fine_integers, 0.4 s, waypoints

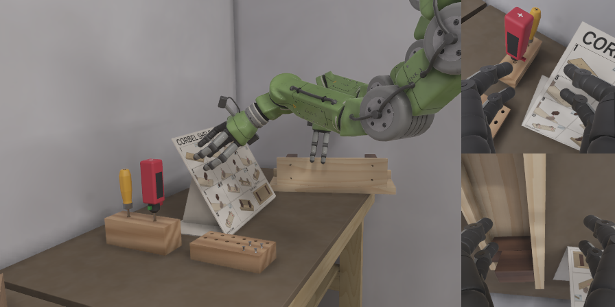R 469 -496 132, 12 4 -99, -26 97 1, 112, tips 18 -64 147, 18 64 146, -18 64 147, -18 -64 147. L 589 70 231, 79 21 -58, 41 -88 23, 62, tips 18 39 146, 18 -39 146, -18 -39 147, -18 39 146. Base. Camera 22 981 420, 47 -87 -17, -88 -47 -4
46920,-49632,13193,-3899,29931,378,11161,1808,-6378,14681,1842,6383,14648,-1842,6360,14715,-1842,-6401,14714,58887,7004,23076,26812,7546,14342,6187,1823,3875,14641,1842,-3911,14636,-1842,-3902,14651,-1842,3876,14638,0,0,0

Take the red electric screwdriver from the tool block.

47851,-52985,21192,-3908,29942,396,11175,1812,-6382,14681,1842,6359,14725,-1842,6397,14707,-1842,-6439,14706,61989,13847,17636,26092,3405,19899,6215,1822,3888,14643,1842,-3979,14663,-1842,-3903,14578,-1842,3973,14638,-1,-1,1
